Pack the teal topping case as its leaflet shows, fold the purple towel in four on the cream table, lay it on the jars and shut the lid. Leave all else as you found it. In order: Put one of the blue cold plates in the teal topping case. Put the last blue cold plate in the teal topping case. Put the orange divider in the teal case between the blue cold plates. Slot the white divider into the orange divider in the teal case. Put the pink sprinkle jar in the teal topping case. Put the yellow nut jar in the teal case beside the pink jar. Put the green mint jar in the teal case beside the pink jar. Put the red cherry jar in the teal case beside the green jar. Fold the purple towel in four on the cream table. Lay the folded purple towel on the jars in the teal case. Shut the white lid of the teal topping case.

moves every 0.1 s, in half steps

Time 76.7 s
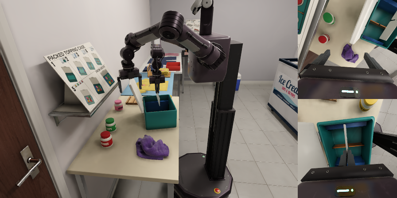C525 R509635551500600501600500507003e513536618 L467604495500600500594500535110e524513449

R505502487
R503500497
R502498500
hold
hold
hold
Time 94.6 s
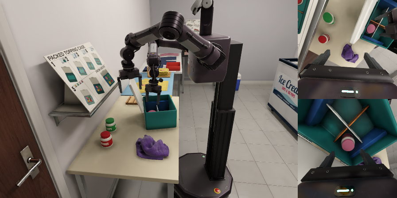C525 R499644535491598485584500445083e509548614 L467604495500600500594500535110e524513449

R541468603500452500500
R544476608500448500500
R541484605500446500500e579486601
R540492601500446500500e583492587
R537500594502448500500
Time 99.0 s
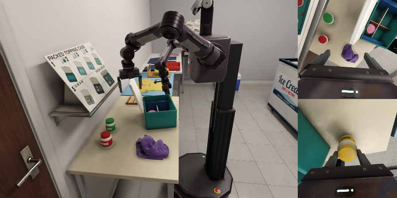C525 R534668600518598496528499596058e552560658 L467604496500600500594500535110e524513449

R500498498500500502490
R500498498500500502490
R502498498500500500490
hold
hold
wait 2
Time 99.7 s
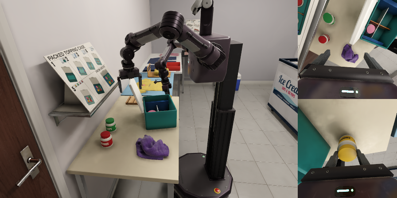C525 R534668600517598495528500596057e552560658 L467604496500600500594500535110e524513449

R500486498
R498470498
R495452497
R493434494
R488416489502502500500
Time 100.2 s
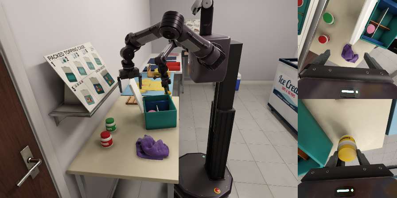C525 R532656599517598495528500596057e555558659 L467604496500600500594500535110e524513449

R485406483502504500500
R480402477500504500500
R476402470500506500500e474458488
R468410456500508500500e452436475
R463422443500512500500e440428465
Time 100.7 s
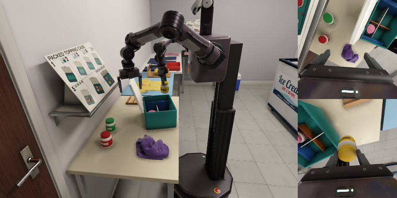C525 R525631591516598495534499594057e551547657 L467604496500600500594500535110e524513449

R463444425500514500500e429426450
R466466409500516500500e420436436
R476486401500516500500e417460429
R486498395498514500500e420478426
R496508393498510500500
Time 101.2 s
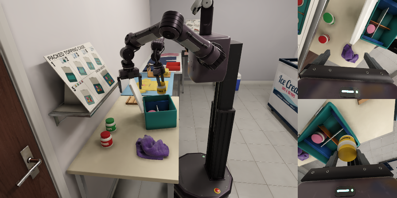C525 R517625566516598493547499588057e530533640 L467604496500600500594500535110e524513449

R504510395500508500500
R514510395500508502500
R518508396498506502500
R521508404e455504415
R522506417498502500500
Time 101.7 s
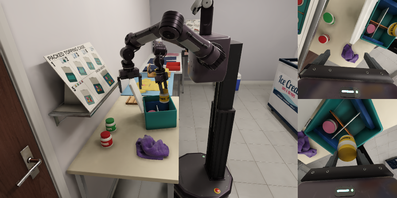C525 R521628538516598492551499586057e513534615 L467604496500600500594500535110e524513449

R517502442
R511500466
R507498487
R502498498500502500500
hold
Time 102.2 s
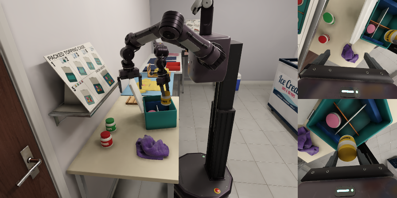C525 R523629531516598491552499585057e510535607 L467604496500600500594500535110e524513449

hold
hold
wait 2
R503498503
hold
R503498503
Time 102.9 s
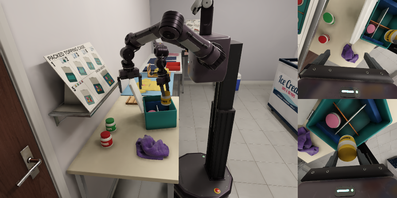C525 R523629531516598491552499585057e510535607 L467604496500600500594500535110e524513449

hold
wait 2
R504508501
R504522501500500502500
R504540501
R504556501
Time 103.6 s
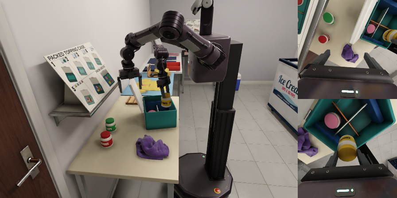C525 R523634531515598491552500585057e509538606 L467604496500600500594500535110e524513449

R504568501
R502572498e488538487
R502572500e491538486
R504570501e491542486
R504564501e492542488
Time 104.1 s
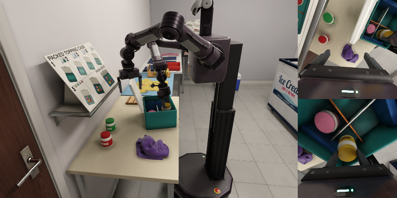C525 R523654531515598491552499585057e506549602 L467604496500600500594500535110e524513449

R502558500e494536490
R502542502e497528493
R502524502e497514497
R502514500
R502512500500500502510
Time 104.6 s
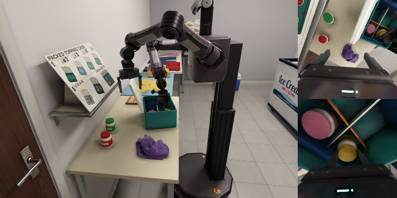C525 R523664531515598491552500585057e505556599 L467604496500600500594500535110e524513449

R504506501
hold
hold
R502502500
hold
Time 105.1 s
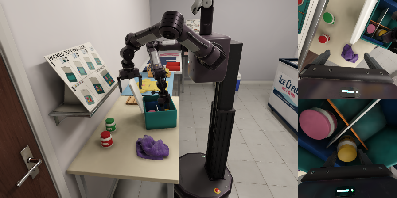C525 R523666531514599491552500585067e505557599 L467604496500600500594500535110e524513449

hold
hold
R502484500 L507500495498488500473
R502468500 L513502486495474497500
R502448500 L521504478493458494500
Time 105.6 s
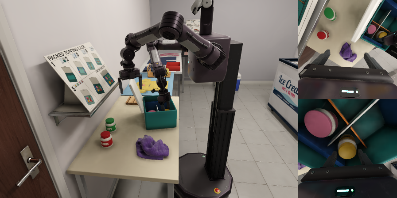C525 R523661531514599491552500585067e505555600 L468604493502600498588499547110e524513449

R501432504 L526504473491444492500
R498424510e509450526 L529506471490438490500
R493430525e515450536 L528508473490436490500e494504509
R480456557e521462562 L525512477490436490500e496500511
R469480589 L525512479490436488500e491510504
